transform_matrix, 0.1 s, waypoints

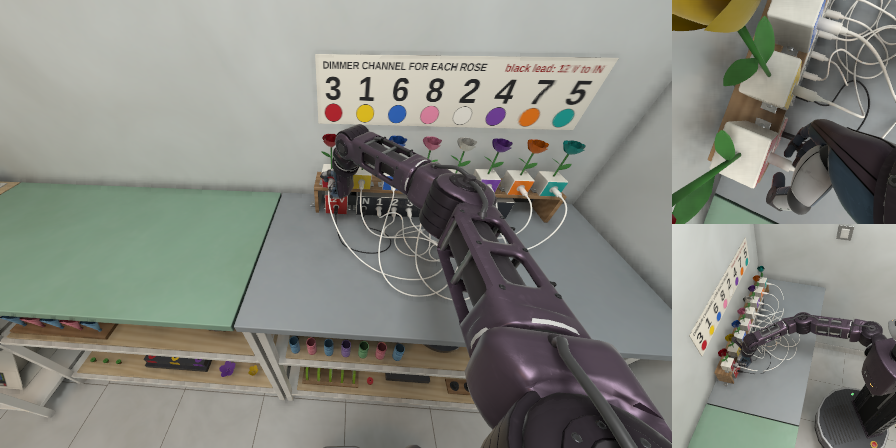R 700 -255 122, 72 45 -53, -31 -48 -82, 12, tips 14 22 90, 14 58 91, 6 36 60, -8 34 51, -18 33 47. Base. Camera 128 -35 545, 67 -29 -68, -39 -92 0
matrix: 0.625 -0.306 0.718 0.700 -0.752 -0.484 0.448 -0.255 0.210 -0.820 -0.533 0.122; gripper: 0.012; thumb: 0.014 0.022 0.090; index: 0.014 0.058 0.091; middle: 0.006 0.036 0.060; ring: -0.008 0.034 0.051; little: -0.018 0.033 0.047
base: 0.000 0.000 0.000

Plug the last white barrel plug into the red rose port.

matrix: 0.616 -0.315 0.722 0.700 -0.759 -0.484 0.436 -0.255 0.212 -0.816 -0.538 0.121; gripper: 0.013; index: 0.014 0.058 0.092; middle: 0.005 0.036 0.062; ring: -0.008 0.035 0.054; little: -0.018 0.033 0.049
base: 0.000 -0.001 0.000
